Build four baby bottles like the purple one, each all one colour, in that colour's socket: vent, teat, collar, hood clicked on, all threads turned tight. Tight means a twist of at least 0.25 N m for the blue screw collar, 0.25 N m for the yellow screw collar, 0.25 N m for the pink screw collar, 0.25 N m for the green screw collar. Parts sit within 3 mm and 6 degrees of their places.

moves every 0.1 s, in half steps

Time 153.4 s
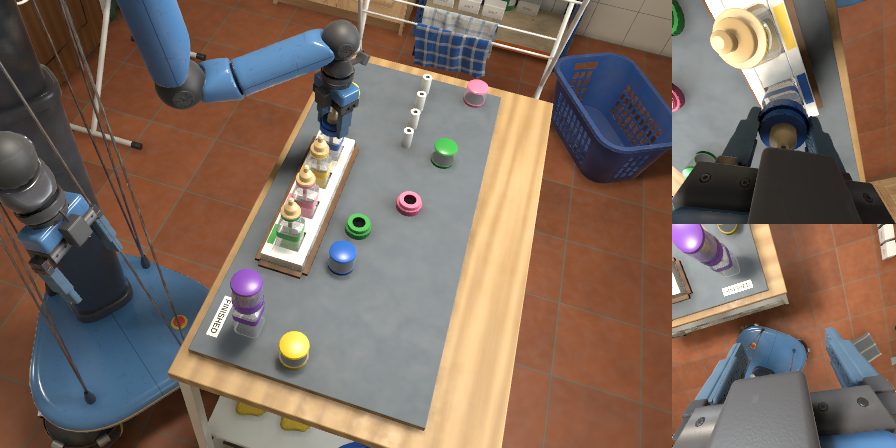C553 R420715380530595487461500408094e343707412 L513749503501600500435501576054e437706483

hold
hold
hold
L500500500
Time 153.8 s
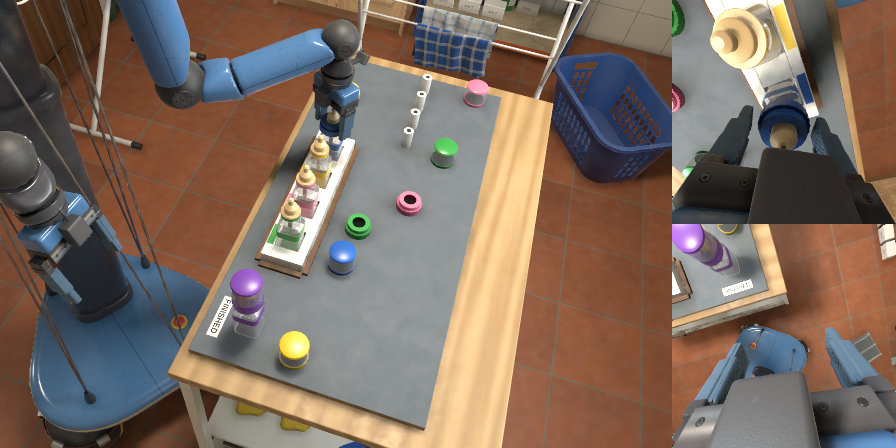C553 R419715380530595487461500408094e343707412 L513749503501600500435501576071e437706483

L500482500
L500454500502500501505
L503444515501490498500
L508456539500474496500
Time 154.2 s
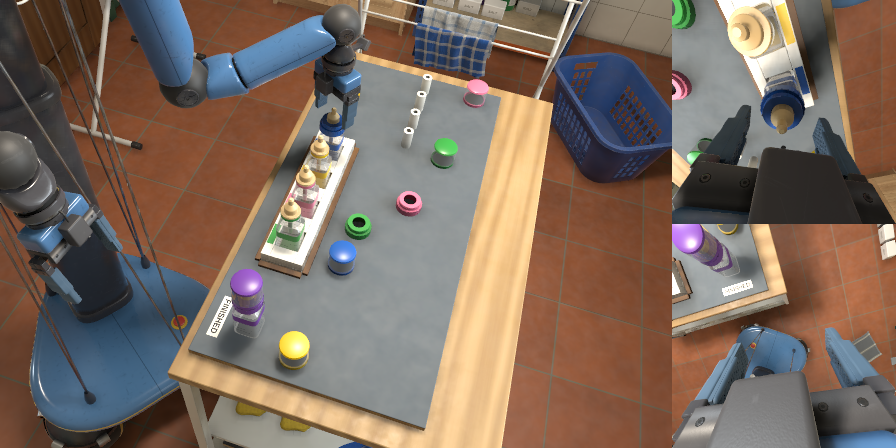C553 R420715380530595487461500408094e343707412 L514740506502600500430501572076e439706484

L513484562501458498500
L516516578500446504500
L520532587497440505500
L520536591499440502500
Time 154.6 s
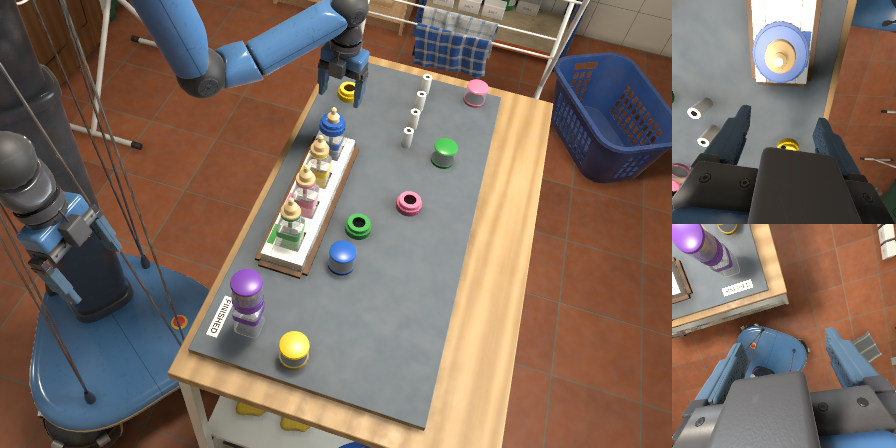C553 R420715380530595487461500408094e343707412 L518744523500600499407500537076e447704489

L518536590502440501500
L519534589503438499500
L519534589501438498500
L519536589501440498500
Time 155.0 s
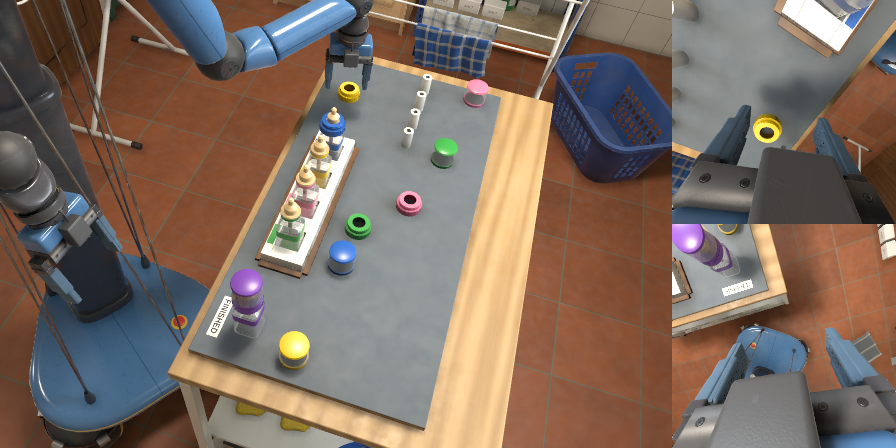C553 R419715380530595487461500408094e343707412 L522752543500600499400500491076e454701498

L519536589503440499500
L519538589502440501500
L515544568500454500500
L509552537501474498500
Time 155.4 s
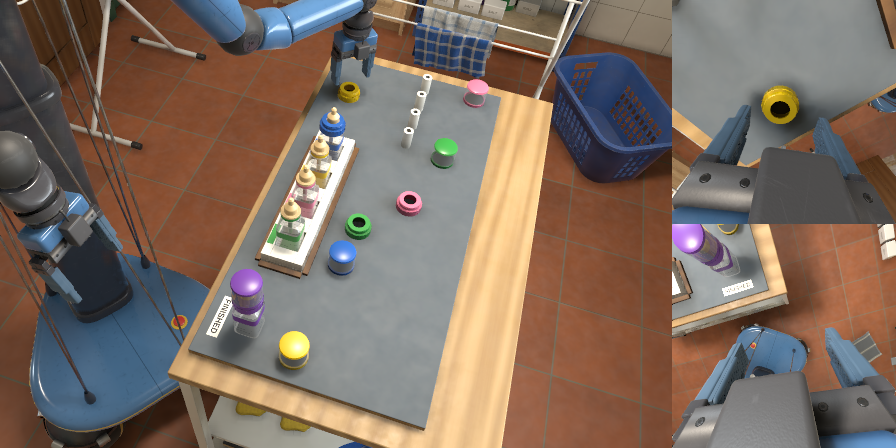C553 R420715380530595487461500408094e343707412 L525761560499600499411499453076e463694510

L504540514503488499500
L501516503
hold
hold
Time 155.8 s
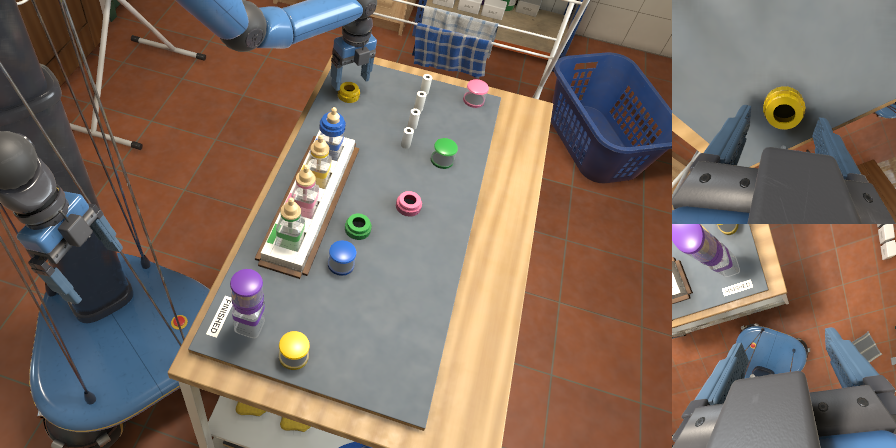C553 R419715380530595487461500408094e343707412 L525765561500600500413500451076e464692511

hold
hold
hold
L502500501
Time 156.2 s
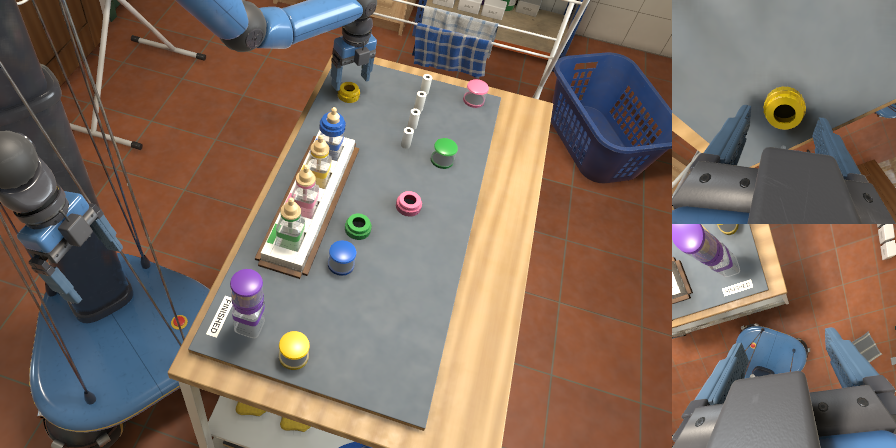C553 R420715380530595487461500408094e343707412 L525765561500600500413500451076e464692511

hold
hold
L500502500500496500500
L500514500500478500500
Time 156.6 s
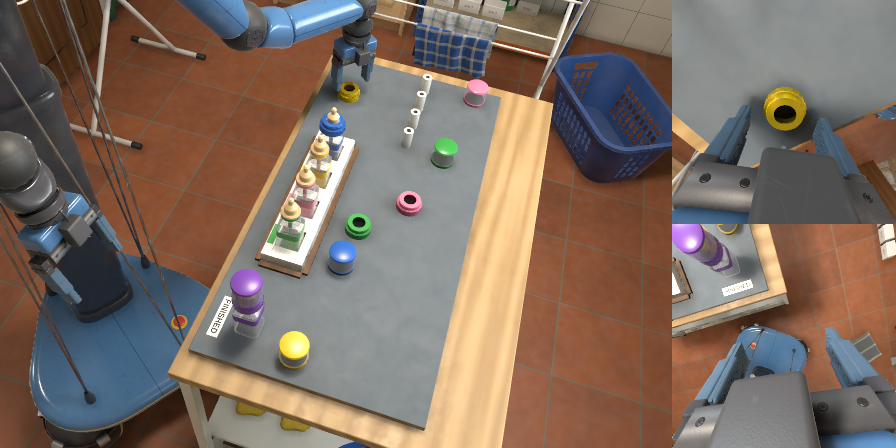C553 R420715380530595487461500408094e343707412 L525766561500600500414500450076e465692512

L500526500498460499500
L498534499498448499500
L498534499501444498500
L498528499500456500500
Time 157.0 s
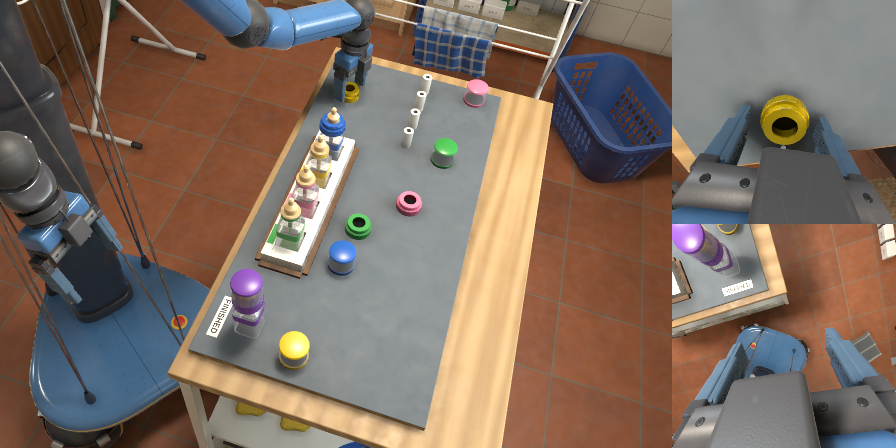C553 R420715380530595487461500408094e343707412 L525773561500600500441500419076e466691513

L498518499500472500467
L500508500500486500500
L500502500500496500500
hold
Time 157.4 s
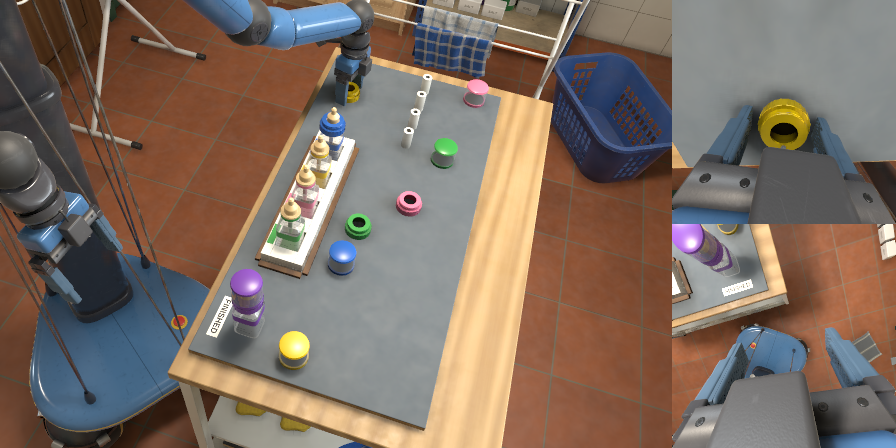C553 R420715380530595487461500408094e343707412 L525775561500600500449500414065e467690513

hold
hold
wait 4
L498498499
hold
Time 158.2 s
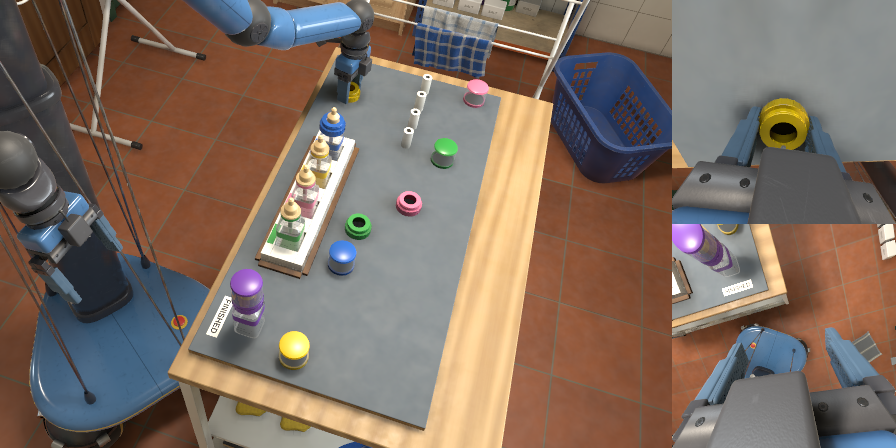C553 R420715380530595487461500408094e343707412 L525775561500600500449500414055e466690513

hold
hold
L500468500
L500436500502498501500
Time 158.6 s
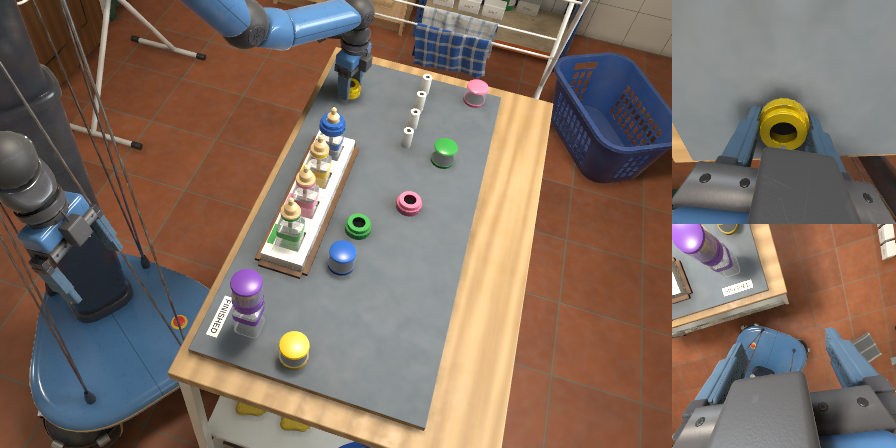C553 R420715380530595487461500408094e343707412 L525770561501600500449500414055e465691512

L497414496
L497404489499494502500
L491408467499480502500
L486420444499464502500
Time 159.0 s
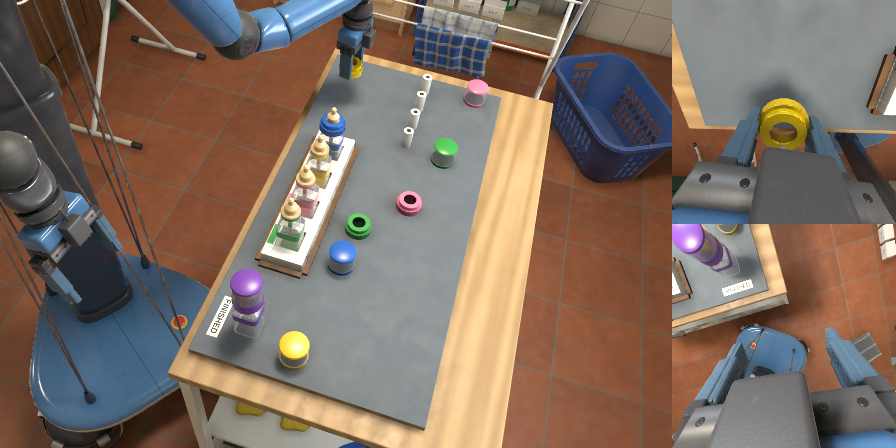C553 R419715380530595487461500408094e343707412 L524750556500600501459501409055e461695508

L481440423500450500500
L479454410500440500500
L477460407497438501500
L475462406498438499500
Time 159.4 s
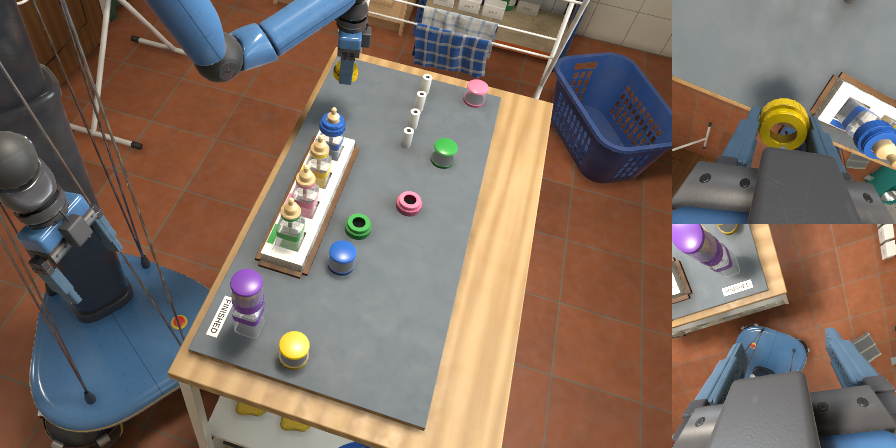C553 R420715380530595487461500408094e343707412 L519739537501600501502501400055e454701498

L477464407501438494500
L478464408502438488500
L476464408501438482500
L476464408497440480500
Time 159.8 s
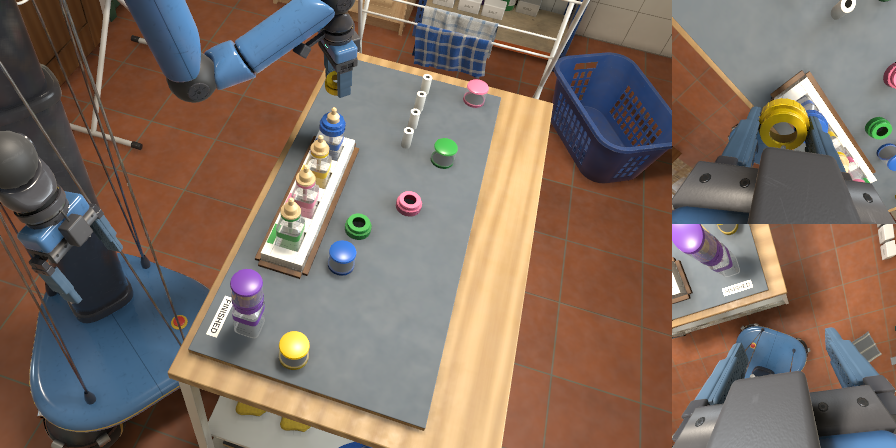C553 R420715380530595487461500408094e343707412 L515732519509600504542500409055e442705487

L477462407493440480500
L477462407490440481500
L477464409486440483500
L477468409481440485500
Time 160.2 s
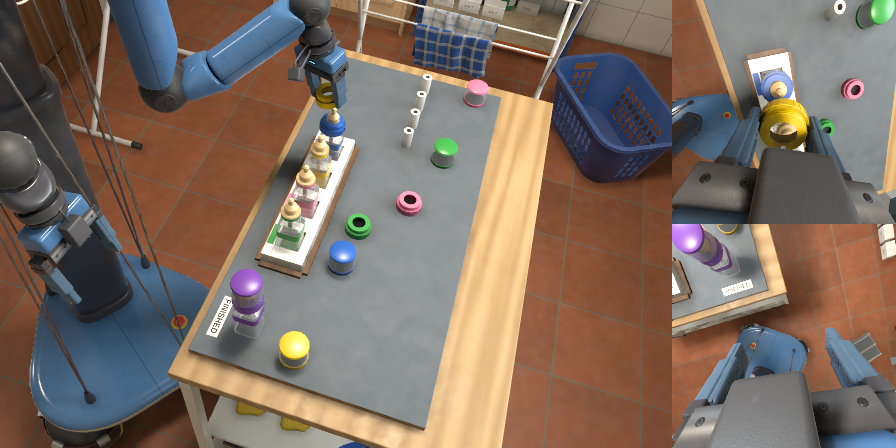C553 R419715380530595487461500408094e343707412 L509723496522597505580484443055e430707481

L479488410480442491500
L481512419481448501500
L488538448486468513500
L496554479494486519500
